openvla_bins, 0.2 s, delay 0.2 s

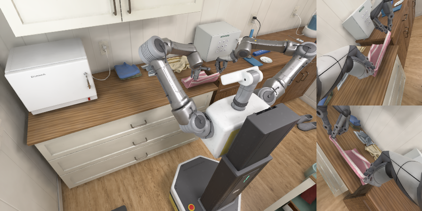R 443 -255 1362, -5 69 72, -74 -51 44, 1, tips 16 38 135, 25 53 135, 7 56 136, -11 51 131. L 257 -192 1292, -1 68 74, -29 70 -65, 0, tips 18 -45 134, 28 -58 137, 7 -57 133, -11 -58 131. Base. Camera 1375, 3 -71 -71

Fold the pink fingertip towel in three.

127 121 104 126 129 129 0 128 128 128 128 128 128 128 128 128 128 128 128 126 121 106 126 124 124 0 128 128 128 128 128 128 128 128 128 128 128 128 128 128 128
